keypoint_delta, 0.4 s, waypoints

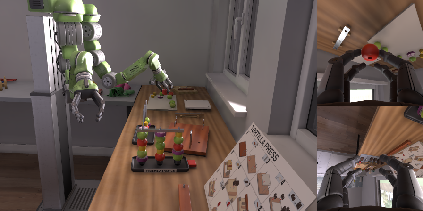R -246 338 944, 25 72 -65, 93 0 36, 44, tips 18 -30 147, 18 30 147, -18 30 146, -18 -30 147. L 63 422 1746, 41 84 34, -63 0 77, 38, tips 19 27 147, 18 -27 147, -18 -17 145, -18 18 145. Base. Camera 585, 1 29 96, 100 -2 0

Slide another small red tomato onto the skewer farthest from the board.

R500500500496500498504500501t500500500i500500500m500500500r500500500 L459471378541502460498502468t500494499i500510498m500501500r500500500
